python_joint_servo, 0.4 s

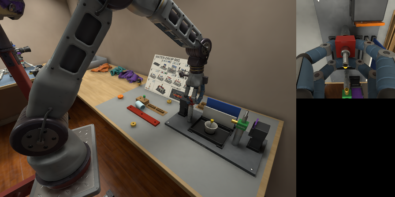R joints -6 33 93 -4 53 -14, 898 47 922, 2 -5 -100, 93 38 0, 27, tips 19 -22 146, 18 22 146, -18 7 142, -18 -7 142. Torso joints 353. Base. Camera 489 -401 1291, 30 80 -52, 92 -38 -6
arm.servo_j([-0.099, 0.585, 1.623, -0.064, 0.917, -0.248])
arm.gripper.move(0.027)
arm.move_thumb(0.019, -0.022, 0.146)
arm.move_index(0.018, 0.022, 0.146)
arm.move_middle(-0.018, 0.007, 0.142)
arm.move_ring(-0.018, -0.007, 0.142)
torso.move(0.353)
base.move(0.000, 0.000, 0.000)

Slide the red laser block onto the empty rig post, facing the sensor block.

arm.servo_j([-0.099, 0.598, 1.633, -0.065, 0.893, -0.247])
arm.gripper.move(0.013)
arm.move_thumb(0.018, 0.003, 0.136)
arm.move_index(0.018, -0.011, 0.130)
arm.move_middle(-0.018, -0.009, 0.133)
arm.move_ring(-0.018, 0.009, 0.133)
